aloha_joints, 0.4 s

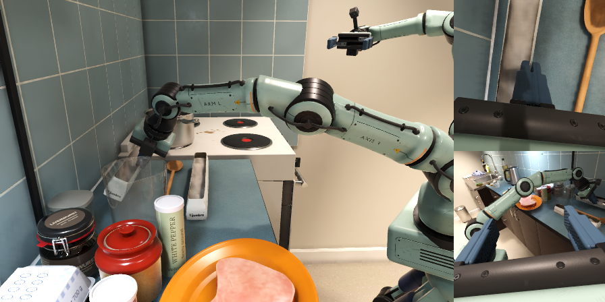R joints 20 7 20 88 59 98 77, 318 -82 1261, -19 98 -11, 98 20 1, 94. L joints 33 45 16 38 -9 50 97, 591 499 967, 60 0 -80, -63 -62 -47, 3. Torso joints 309. Camera -114 935 1274, 64 -70 -33, -74 -68 0
[0.567, 0.792, 0.284, 0.664, -0.159, 0.881, 1.696, 0.03, 0.346, 0.128, 0.345, 1.531, 1.035, 1.715, 1.344, 1.00, 0.309]

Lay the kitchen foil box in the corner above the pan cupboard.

[0.572, 0.803, 0.283, 0.670, -0.157, 0.853, 1.691, 0.00, 0.347, 0.128, 0.345, 1.532, 1.036, 1.715, 1.343, 1.00, 0.309]
